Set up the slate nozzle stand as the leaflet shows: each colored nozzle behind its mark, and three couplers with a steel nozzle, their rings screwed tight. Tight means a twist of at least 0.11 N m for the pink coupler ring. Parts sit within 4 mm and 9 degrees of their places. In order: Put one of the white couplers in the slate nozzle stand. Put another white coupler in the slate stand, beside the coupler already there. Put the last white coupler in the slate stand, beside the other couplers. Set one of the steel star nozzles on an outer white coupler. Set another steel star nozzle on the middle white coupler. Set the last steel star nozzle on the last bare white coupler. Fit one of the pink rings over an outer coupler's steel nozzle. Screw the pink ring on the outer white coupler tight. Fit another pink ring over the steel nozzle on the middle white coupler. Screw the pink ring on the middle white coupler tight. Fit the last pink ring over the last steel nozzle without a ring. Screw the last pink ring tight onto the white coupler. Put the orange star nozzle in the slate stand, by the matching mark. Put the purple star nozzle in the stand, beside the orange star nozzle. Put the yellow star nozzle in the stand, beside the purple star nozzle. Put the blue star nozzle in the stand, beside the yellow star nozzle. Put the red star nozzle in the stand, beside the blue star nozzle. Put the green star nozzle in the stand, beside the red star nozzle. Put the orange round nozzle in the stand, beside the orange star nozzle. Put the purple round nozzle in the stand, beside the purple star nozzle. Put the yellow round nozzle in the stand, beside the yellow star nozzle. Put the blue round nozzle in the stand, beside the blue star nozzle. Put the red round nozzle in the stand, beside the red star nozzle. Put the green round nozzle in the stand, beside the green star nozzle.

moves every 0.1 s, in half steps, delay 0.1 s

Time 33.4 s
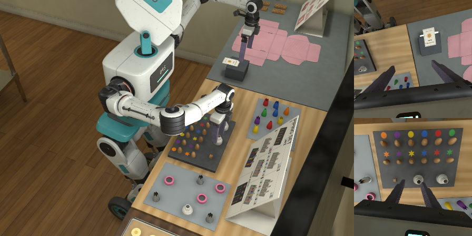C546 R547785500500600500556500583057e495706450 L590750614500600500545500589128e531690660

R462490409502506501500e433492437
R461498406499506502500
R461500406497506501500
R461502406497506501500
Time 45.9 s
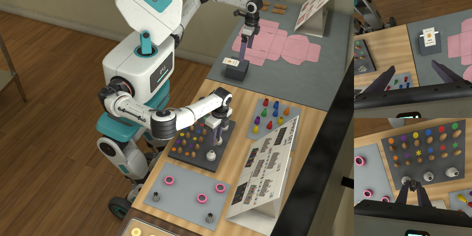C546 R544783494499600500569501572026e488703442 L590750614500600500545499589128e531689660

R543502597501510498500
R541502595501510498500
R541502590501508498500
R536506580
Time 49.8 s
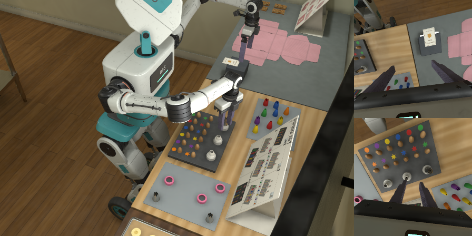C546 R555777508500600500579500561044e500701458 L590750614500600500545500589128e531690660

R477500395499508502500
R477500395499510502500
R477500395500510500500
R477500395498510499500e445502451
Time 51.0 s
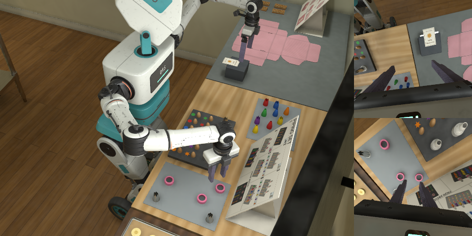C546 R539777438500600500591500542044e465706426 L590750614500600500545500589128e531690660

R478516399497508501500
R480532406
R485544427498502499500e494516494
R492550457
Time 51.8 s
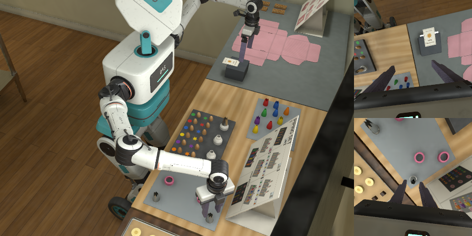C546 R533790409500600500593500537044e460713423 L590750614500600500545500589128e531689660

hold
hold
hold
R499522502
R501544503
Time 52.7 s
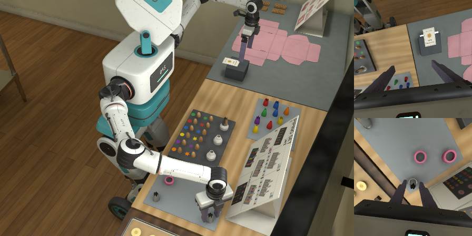C546 R533801410500600500593500537044e461718423 L590750614500600500545500589128e531689660

hold
hold
hold
R500500500500500500460
R500500500500500500460
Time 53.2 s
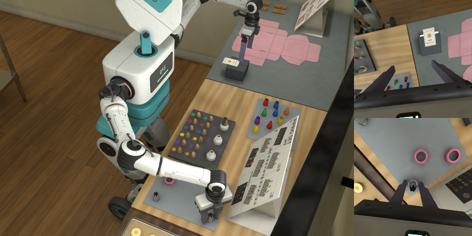C546 R533804410500600500593500537044e461719423 L590750614500600500545500589128e531689660

R500500500500500500460
hold
R500500500500500500460
hold
R502490501
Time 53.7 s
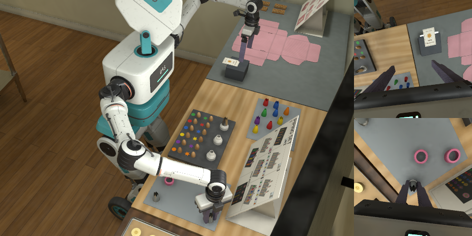C546 R533804410500600500593500537026e461719423 L590750614500600500545500589128e531689660

R501470503
R503444516500498500500
R505424535500494500500
R509424558500492500500e496458505
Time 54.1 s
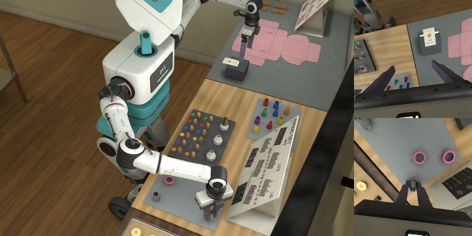C546 R533797411500600500592500538026e460716423 L590750614500600500545500589128e531689660

R514440581500490500500
R517462597501488503500
R517480603501488503500
R518492606502488501500
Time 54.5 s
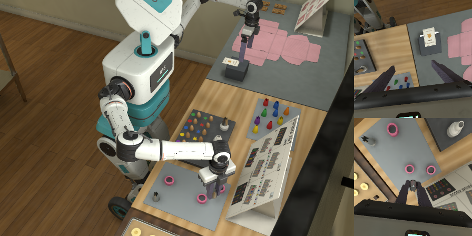C546 R536784428500600499589500545026e461709424 L590750614500600500545500589128e531689660

R518498606502488501500
R518502606502488501500
R518502608501488498500e544486526
R518500608501488498500
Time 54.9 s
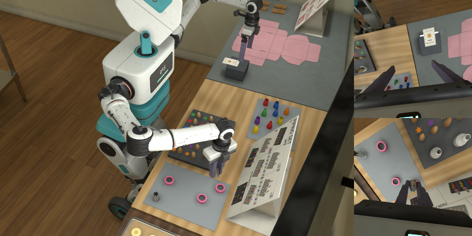C546 R540783452499600500585501553026e470707428 L590750614500600500545500589128e531689660

R518500606502488501500
R518500606502488501500
R518500606501488498500
R518502606501490498500e554492551
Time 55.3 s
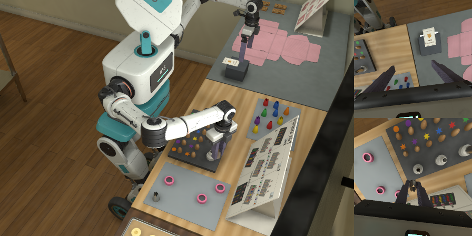C546 R544783476500600500580501561026e482705436 L590750614500600500545500589128e531689660

R518502601502492501500e554492557
R515504590502494501500
R512508574
R509512554
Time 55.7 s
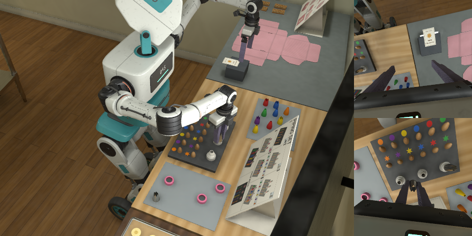C546 R548783496499600500576501565026e494704448 L590750614500600500545500589128e531689660

R509514535
R505514521
R501512509
R499508502
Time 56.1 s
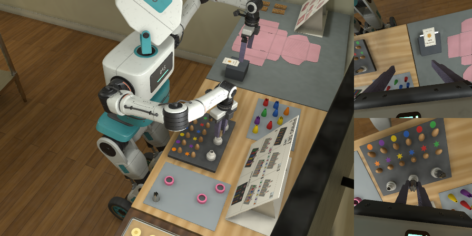C546 R550786507500600500575500566026e498705454 L590750614500600500545500589128e531689660

hold
R500500500
hold
hold
R500510500
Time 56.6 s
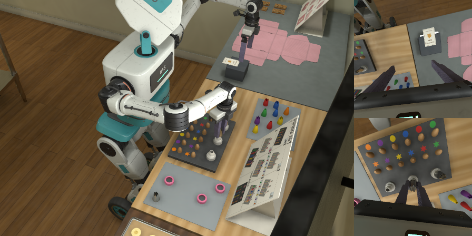C546 R550787507500600500575500566026e499706454 L590750614500600500545500589128e531689660

R498522499
R498524499
R500518500
R499514502
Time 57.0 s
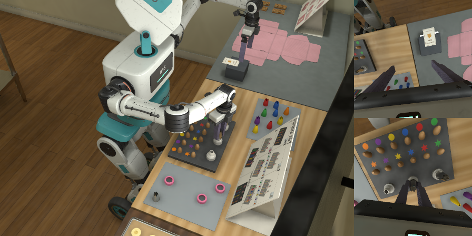C546 R550791507500600500575500566026e499708454 L590750614500600500545500589128e531689660

R500512500
hold
R500502500
hold
hold
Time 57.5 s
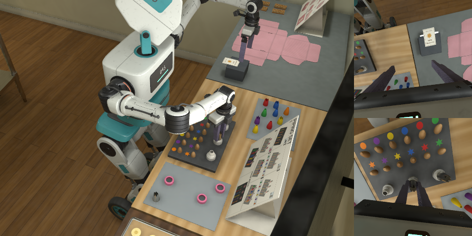C546 R550793507500600500575500566026e499709454 L590750614500600500545500589128e531689660

R500502500500500500518
hold
hold
hold
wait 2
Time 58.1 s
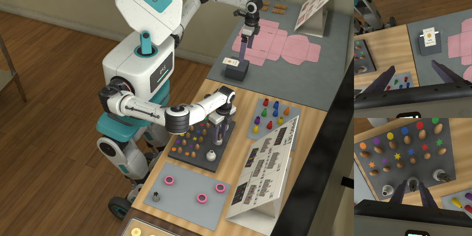C546 R550793507500600500575500566044e499709454 L590750614500600500545500589128e531689660

R500488500
R500470500
R497450497
R491434490
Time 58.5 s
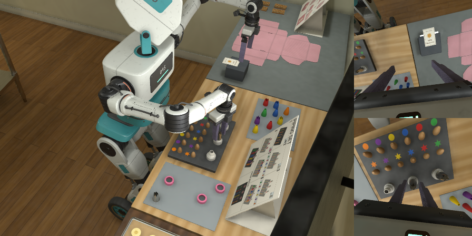C546 R550789507500600500575500566044e499707454 L590750614500600500545500589128e531689660

R476438473500504500500
R454460450500508500500e452470454
R438480434499510502500e438478441
R432492428499512502500
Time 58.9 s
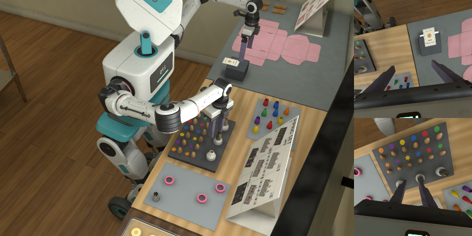C546 R542778499501600500578499563044e492700448 L590750614500600500545500589128e531690660

R431498425499512502500
R431502425499514502500
R431502425499514502500
R429500425499514502500e409504452
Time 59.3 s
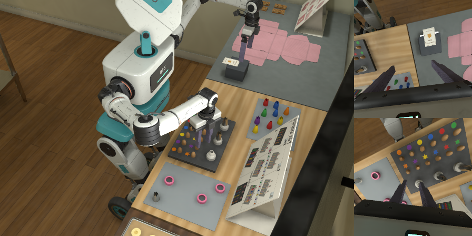C546 R527777483501600500584499555044e475700433 L590750614500600500545500589128e531690660

R428500426499514502500e404504458
R430500427499514502500
R431502425499514502500
R431500425499514502500
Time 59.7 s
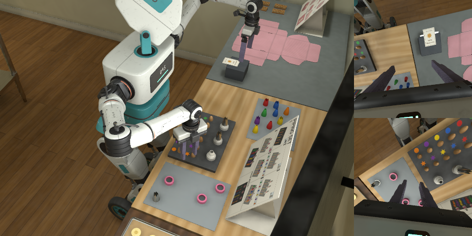C546 R511777466501600500589499545044e453702423 L590750614500600500545500589128e531690660

R431500425499514502500
R431500425499514502500
R431504425497514501500
R431508425497512501500
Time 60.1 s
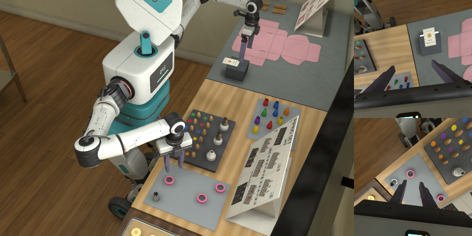C546 R497777452501600501593499536044e428711420 L590750614500600500545500589128e531690660

R436518429499510502500
R443536438499506502500
R457546453
R476546473497502501500
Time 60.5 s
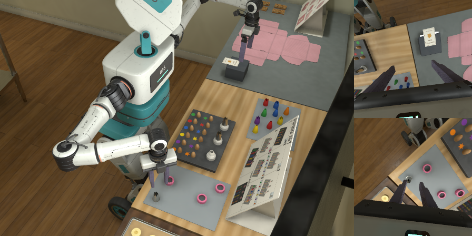C546 R482783435501600501596499529044e409721423 L590750614500600500545500589128e531690660

R487536487
R496524494
R501512498
hold
